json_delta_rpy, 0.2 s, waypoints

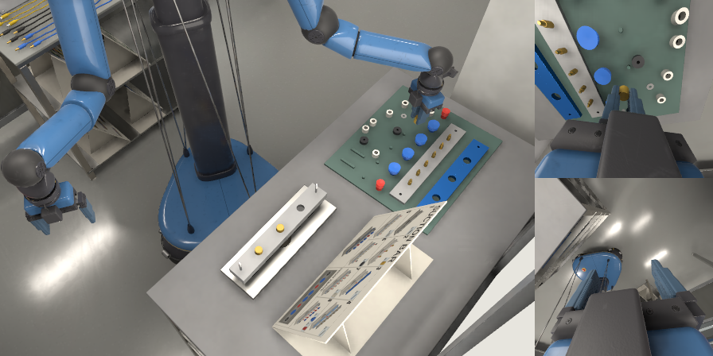R 444 -377 233, 0 0 -100, 0 -100 0, 94. L 299 605 85, 0 0 -100, -99 -14 0, 18. Base. Camera 1078 -38 1207, -53 12 -84, 27 96 -4

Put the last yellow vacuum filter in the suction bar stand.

{"right": {"position": {"x": 1.0, "y": 0.6, "z": -0.5}}, "left": {"position": {"x": 57.1, "y": -75.9, "z": 25.1}, "rotation": {"roll": -0.5, "pitch": 0.0, "yaw": 4.7}, "grip": 0.10}, "base": {"forward": 0.1, "left": 0.0, "turn_left": 0.0}}
